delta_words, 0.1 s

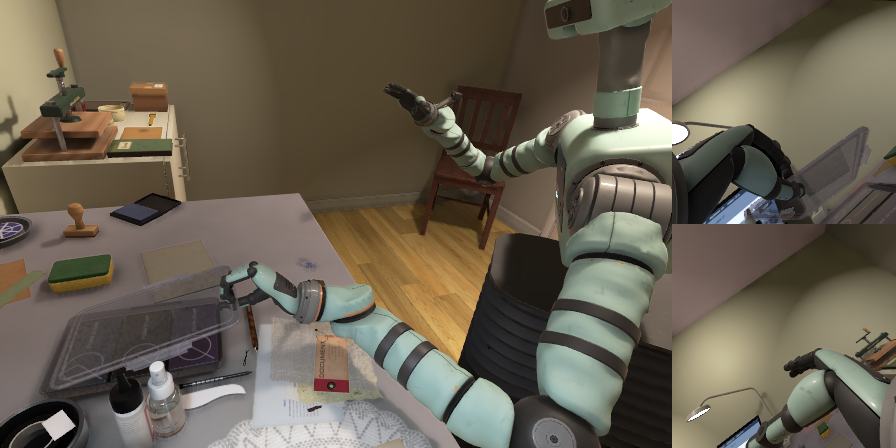R 180 142 865, -23 -14 -96, -88 -39 27, 81, tips 13 -10 103, 18 89 104, 3 90 105. L -142 366 415, -92 39 -8, 38 92 8, 0, tips 11 -20 106, 16 -28 88, 5 -30 84. Camera 480, 4 49 87, 100 -8 0

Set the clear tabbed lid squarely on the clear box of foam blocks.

R right 0 tipaway 0 L away 1 tipaway 0t503472492i499510489m500506495
